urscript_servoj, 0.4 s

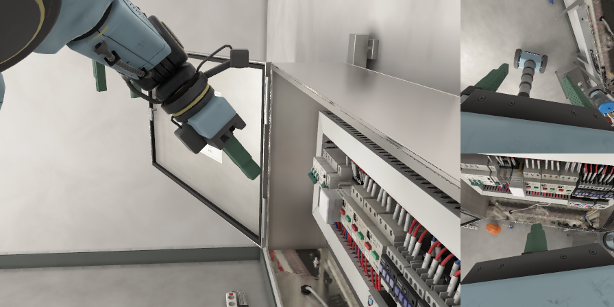R joints 8 132 6 132 -89 64 -106, 377 -403 1347, 51 -36 -78, -45 -89 11, 0. L joints 133 3 -104 67 133 -98 62, 421 -21 1418, 0 0 -100, 0 -100 0, 110. Torso joints 454. Camera -61 -752 1548, 71 63 -30, 66 -75 0
servoj([0.1432, 2.3101, 0.1003, 2.3010, -1.5487, 1.1229, -1.8453]) # right
rq_move(255) # right
servoj([2.3145, 0.0471, -1.8170, 1.1645, 2.3262, -1.7018, 1.0753]) # left
rq_move(0) # left
set_torso([0.454])

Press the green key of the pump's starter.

servoj([-0.0972, 2.3134, 0.1155, 2.3355, -2.0335, 1.1482, -1.3451]) # right
servoj([2.3147, 0.0468, -1.8167, 1.1654, 2.3265, -1.7014, 1.0764]) # left
